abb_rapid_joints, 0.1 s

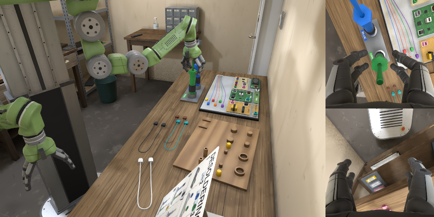R joints -15 -56 58 111 119 149 49, 272 -146 842, 0 0 -100, 9 100 0, 126, tips 18 -74 147, 18 74 147, -18 74 147, -18 -74 147. L joints 70 3 70 51 119 140 -122, 231 692 977, -3 27 -96, 100 9 0, 55, tips 19 35 147, 18 -36 147, -18 -35 147, -18 35 147. Torso joints 682. Base. Camera 959 -232 1427, -63 58 -51, 69 72 -3
T_ROB_R: MoveAbsJ [-14.8,-55.5,57.5,111.2,119.1,149.0,48.8], vmax, fine, tool0;
T_ROB_R: g_MoveTo 126.1;
T_ROB_R: Set_thumb [18.4,-73.8,146.7];
T_ROB_R: Set_index [18.4,73.7,146.7];
T_ROB_R: Set_middle [-18.4,73.7,146.7];
T_ROB_R: Set_ring [-18.4,-73.6,146.7];
T_ROB_L: MoveAbsJ [69.8,2.5,69.6,51.2,119.2,139.5,-121.6], vmax, fine, tool0;
T_ROB_L: g_MoveTo 55.0;
T_ROB_L: Set_thumb [18.6,35.3,146.6];
T_ROB_L: Set_index [18.4,-35.7,146.6];
T_ROB_L: Set_middle [-18.4,-35.4,146.7];
T_ROB_L: Set_ring [-18.4,35.4,146.9];
Set_torso [682.0];
Set_base [0.0,0.0,0.0];

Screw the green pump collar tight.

T_ROB_R: MoveAbsJ [-14.9,-55.5,57.5,111.2,119.1,149.0,48.8], vmax, fine, tool0;
T_ROB_L: MoveAbsJ [71.9,11.6,70.1,35.8,115.8,150.5,-125.2], vmax, fine, tool0;
T_ROB_L: g_MoveTo 41.9;
T_ROB_L: Set_thumb [18.6,31.3,146.0];
T_ROB_L: Set_index [18.4,-29.4,145.6];
T_ROB_L: Set_middle [-18.4,-29.1,145.6];
T_ROB_L: Set_ring [-18.4,28.1,145.9];
Set_base [-0.1,0.1,0.0];
